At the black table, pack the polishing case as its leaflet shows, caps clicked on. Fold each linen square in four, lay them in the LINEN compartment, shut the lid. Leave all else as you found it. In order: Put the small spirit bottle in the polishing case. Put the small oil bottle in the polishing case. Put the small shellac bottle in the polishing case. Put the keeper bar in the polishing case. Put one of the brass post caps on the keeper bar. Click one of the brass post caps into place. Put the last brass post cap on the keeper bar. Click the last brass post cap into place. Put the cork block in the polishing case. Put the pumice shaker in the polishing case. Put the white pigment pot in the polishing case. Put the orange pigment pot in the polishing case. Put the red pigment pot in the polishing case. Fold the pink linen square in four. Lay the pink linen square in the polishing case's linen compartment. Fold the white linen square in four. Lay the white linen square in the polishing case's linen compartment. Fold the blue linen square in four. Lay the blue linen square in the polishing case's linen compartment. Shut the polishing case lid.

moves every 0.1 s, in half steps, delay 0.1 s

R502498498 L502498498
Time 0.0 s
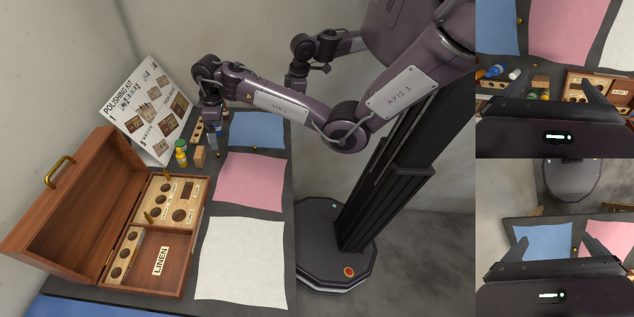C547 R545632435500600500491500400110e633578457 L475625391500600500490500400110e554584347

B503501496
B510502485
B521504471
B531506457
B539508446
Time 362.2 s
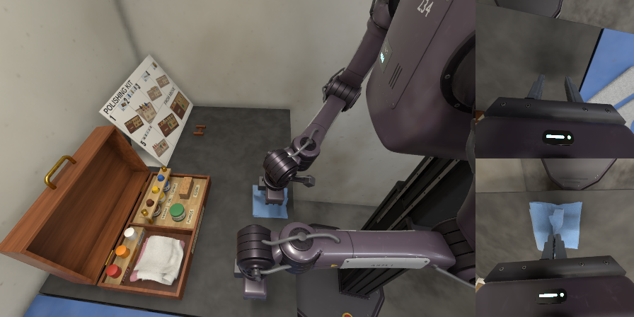C547 R516661353496597524493524403003e575603409 L500659291500600500494500400041e591601287

R502530488502500494500
R502524492500500494500
R502518494
hold
hold
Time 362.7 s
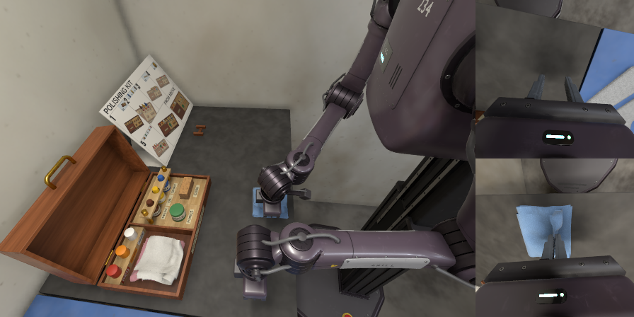C547 R516669349502597526495526403003e574604402 L500659291500600500494500400041e591601287

hold
R500500502
R500500502500500500523
hold
R502500500
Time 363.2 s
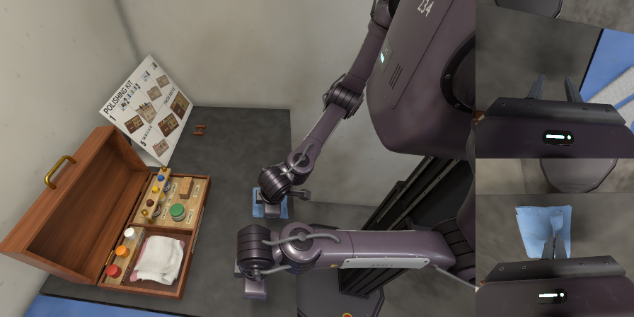C547 R515669349501597525495525403003e574604402 L500659291500600500494500400041e591601287

hold
R502500500
R502500490496500500500
R500500478492500500500
R500500474490500500500
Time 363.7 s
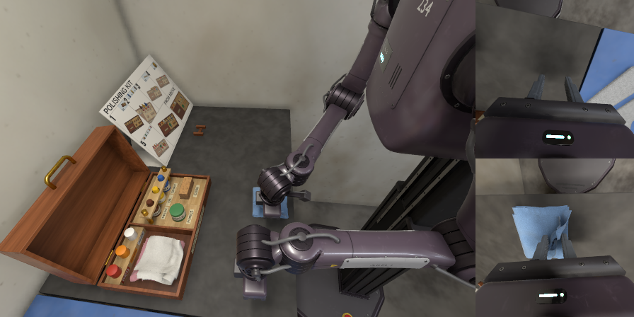C547 R515669347502597523495523403026e575604400 L500659291500600500494500400041e591601287

R501500472488500500500
R501500472488500502500
R500500474488500502500
R500500474488500500500
R502498476490500500500
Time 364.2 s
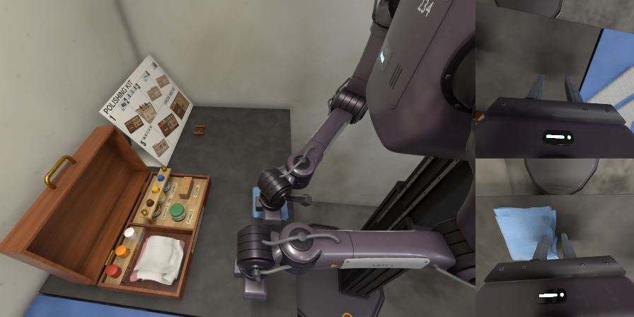C547 R515670340501599513494513401026e577604396 L500659291500600500494500400041e591601287

R502484484492500500500
R502466496492500500500
R502452510492500502500
R502452526492500502503
R503468550
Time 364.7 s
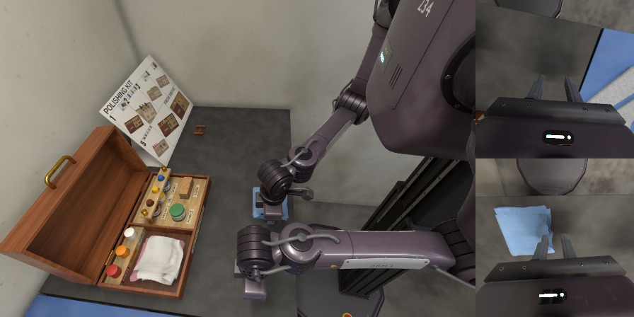C547 R515661339500600504494504400026e582605397 L500659291500600500494500400041e591601287

R503488570498500502506
R501498580
R501498580500500502505
R501498580500500502500
R503498580500500502500
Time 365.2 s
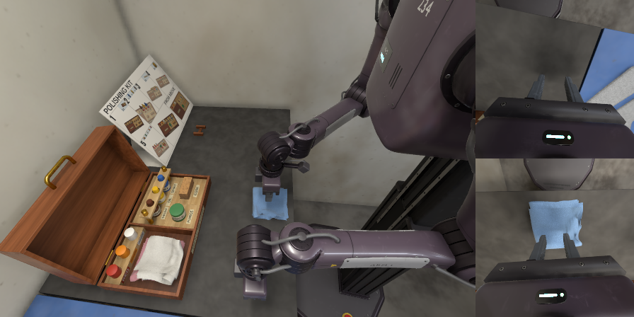C547 R515659360498600503494503400034e592605406 L500659291500600500494500400041e591601287

R503498580500500502500
R501498578500500504504
R501498580
R501498580500500502500
R501498578
